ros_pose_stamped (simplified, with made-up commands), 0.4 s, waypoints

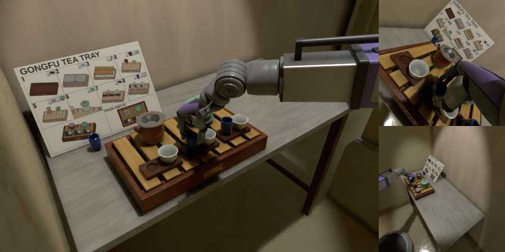R 646 336 124, -1 0 -100, 99 14 -1, 32, tips 15 22 122, 24 69 123, 6 68 123, -7 28 64, -17 31 57. Base. Camera 202 715 575, 62 -53 -58, -66 -75 -3
pose: {position: {x: 0.6462, y: 0.3358, z: 0.1236}, orientation: {x: -0.657, y: -0.754, z: 0.004, w: 0.005}}
gripper: {position: 0.0316}
thumb: {thumb_x: 0.0150, thumb_y: 0.0221, thumb_z: 0.1219}
index: {index_x: 0.0238, index_y: 0.0689, index_z: 0.1230}
middle: {middle_x: 0.0061, middle_y: 0.0684, middle_z: 0.1226}
ring: {ring_x: -0.0074, ring_y: 0.0282, ring_z: 0.0643}
little: {little_x: -0.0171, little_y: 0.0314, little_z: 0.0566}
base: {forward: 0.0000, left: 0.0000, turn_left: 0.000}

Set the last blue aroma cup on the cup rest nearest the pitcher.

pose: {position: {x: 0.6463, y: 0.3357, z: 0.1233}, orientation: {x: -0.657, y: -0.754, z: 0.004, w: 0.005}}
gripper: {position: 0.0508}
thumb: {thumb_x: 0.0150, thumb_y: 0.0121, thumb_z: 0.1220}
index: {index_x: 0.0239, index_y: 0.0811, index_z: 0.1231}
middle: {middle_x: 0.0061, middle_y: 0.0804, middle_z: 0.1227}
ring: {ring_x: -0.0084, ring_y: 0.0279, ring_z: 0.0695}
little: {little_x: -0.0171, little_y: 0.0314, little_z: 0.0607}
base: {forward: -0.0001, left: 0.0000, turn_left: 0.000}
